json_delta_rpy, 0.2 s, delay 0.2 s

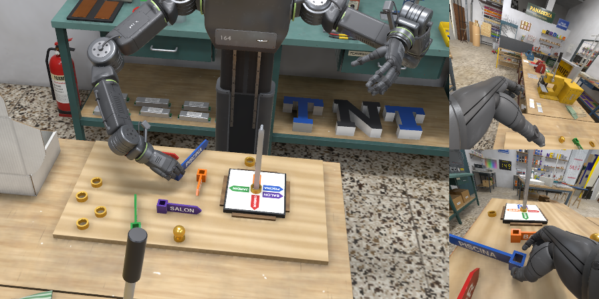R 453 -176 56, -49 25 -84, 44 90 1, 24, tips 13 14 104, 12 65 106, 5 36 62, -9 34 56, -18 33 50. L 545 301 496, 24 -80 -55, -96 -28 0, 81, tips 13 10 103, 18 -89 104, 3 -89 105, -11 -90 102, -24 -88 86. Base. Camera 1658 74 1154, -77 -6 -64, -11 99 3

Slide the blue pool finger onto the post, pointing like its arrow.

{"right": {"position": {"x": -0.9, "y": 0.0, "z": -0.9}, "grip": 0.17, "thumb": {"thumb_x": 0.1, "thumb_y": 2.3, "thumb_z": 0.0}, "index": {"index_x": 0.1, "index_y": -3.5, "index_z": 0.0}}}
